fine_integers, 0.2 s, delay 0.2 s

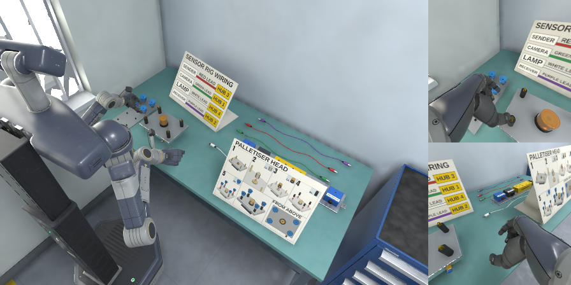R 380 -221 114, 56 33 -76, 48 -88 -3, 32, tips 15 14 124, 16 79 125, 6 43 74, -10 40 66, -21 39 60. L 524 91 152, 37 -43 -82, -75 -66 0, 37, tips 15 -11 124, 15 -83 126, 6 -43 74, -10 -40 66, -22 -40 59. Base. Camera -296 -754 1176, 59 29 -76, 48 -88 4
37964,-22075,11351,-26969,-6727,-9754,3185,1482,1441,12437,1553,7915,12530,618,4339,7436,-972,3993,6618,-2112,3892,5965,52408,9115,15152,25365,-11551,7900,3655,1462,-1147,12434,1472,-8269,12559,588,-4334,7396,-974,-4050,6567,-2173,-3966,5850,0,0,0

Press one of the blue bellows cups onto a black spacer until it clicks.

37982,-22030,11357,-26974,-6730,-9753,3176,1545,1367,12439,1548,7931,12531,618,4330,7436,-977,3989,6562,-2088,3885,5969,56265,17735,15004,26207,-10011,8376,3731,1475,-1067,12503,1474,-8292,12559,575,-4345,7408,-976,-4052,6579,-2082,-3871,5981,4,-13,0
